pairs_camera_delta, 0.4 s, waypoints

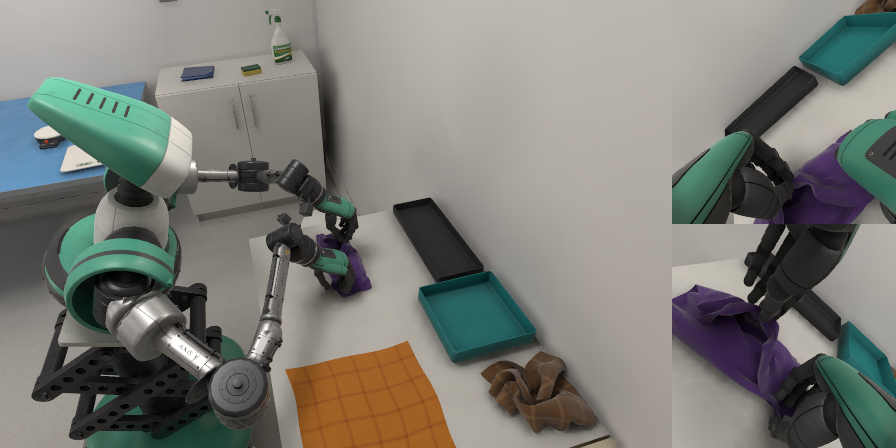R -6 148 1073, 5 78 63, 95 -24 22, 18, tips 15 30 124, 21 64 125, 4 64 125, -13 63 122, -28 65 109. L 17 36 1111, 6 78 62, -99 14 -8, 0, tips 14 -44 122, 20 -56 126, 5 -53 124, -12 -50 122, -28 -51 109. Base. Camera 802, -5 -78 -63

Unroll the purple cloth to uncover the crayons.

R: position x=+5 y=-1 z=+2 grip=-10 thumb thumb_x=+0 thumb_y=+5 thumb_z=+0 index index_x=+0 index_y=-5 index_z=+0 middle middle_x=+0 middle_y=-5 middle_z=+0 ring ring_x=+0 ring_y=-8 ring_z=+0 little little_x=+0 little_y=-8 little_z=+0 | L: position x=+0 y=+0 z=+0 thumb thumb_x=+4 thumb_y=-21 thumb_z=-10 index index_x=+0 index_y=+17 index_z=-7 middle middle_x=+0 middle_y=+4 middle_z=-2 ring ring_x=+0 ring_y=+0 ring_z=+0 little little_x=+0 little_y=+0 little_z=+0 | base forward=+0 left=+0 turn_left=+0.0
